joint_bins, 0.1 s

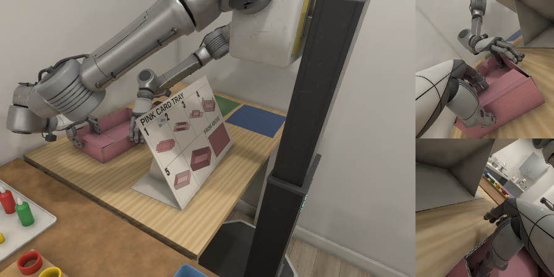R joints 43 15 -77 52 -61 52 76, 456 98 31, -11 23 -97, -44 86 26, 104, tips 9 -10 132, 25 110 135, 6 113 135, -13 113 131. L joints 34 43 -44 60 123 -71 -102, 569 261 61, -2 -40 -92, 5 91 -40, 54, tips 13 -16 134, 25 -86 136, 7 -87 135, -11 -86 131. Torso joints 941. Base. Camera -196 785 630, 40 -74 -54, -86 -51 7

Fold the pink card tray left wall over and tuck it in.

128 128 128 128 128 128 128 248 128 128 128 128 128 128 128 128 128 129 128 128 128 129 124 134 123 133 133 121 128 125 128 128 130 128 128 128 128 128 129 128 128 128 128 128
